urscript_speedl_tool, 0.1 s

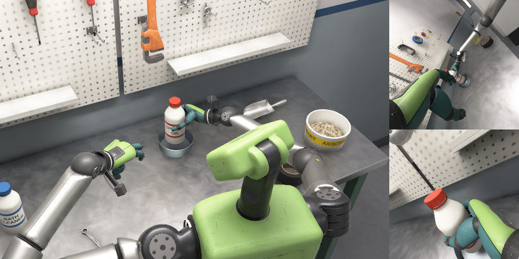R -25 1162 1324, -86 42 -31, -33 1 94, 67, tips 15 10 124, 21 98 126, 4 87 126, -13 90 122, -27 90 108. L -143 1016 952, 3 91 42, -65 34 -68, 70, tips 15 -4 124, 23 -89 126, 6 -89 125, -10 -40 66, -21 -39 59. Camera 2199, 4 67 74, 100 -5 0

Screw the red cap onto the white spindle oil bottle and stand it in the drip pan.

speedl(in_tool([-0.109, 0.015, 0.047, 0.00, 0.00, 0.00]), a=5) # right
rq_move(116) # right
set_thumb([0.000, 0.000, 0.000]) # right
set_index([0.000, 0.000, 0.000]) # right
set_middle([0.000, 0.000, 0.000]) # right
set_ring([0.000, 0.000, 0.000]) # right
set_little([0.000, 0.000, 0.000]) # right
speedl(in_tool([0.000, 0.000, 0.000, 0.00, 0.00, 0.00]), a=5) # left
rq_move(69) # left
set_thumb([0.000, 0.000, 0.000]) # left
set_index([0.000, 0.000, 0.000]) # left
set_middle([0.000, 0.000, 0.000]) # left
set_ring([0.000, 0.000, 0.000]) # left
set_little([0.000, 0.000, 0.000]) # left
